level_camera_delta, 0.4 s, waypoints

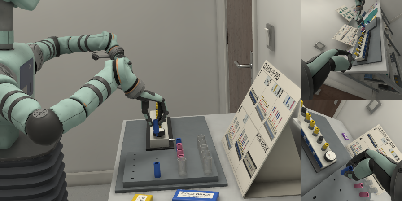R -17 454 1451, 6 100 2, 95 -7 30, 11, tips 12 26 105, 20 49 106, 5 49 105. L -120 431 1946, 16 97 -20, -62 26 74, 0, tips 28 -65 80, 24 -92 102, 5 -34 53. Base. Camera 576, -2 26 97, 100 7 0

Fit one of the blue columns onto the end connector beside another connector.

R502484595500500500489t501509497i499494498m500497499 L500500500t500499500i500500500m500499500 B500500500
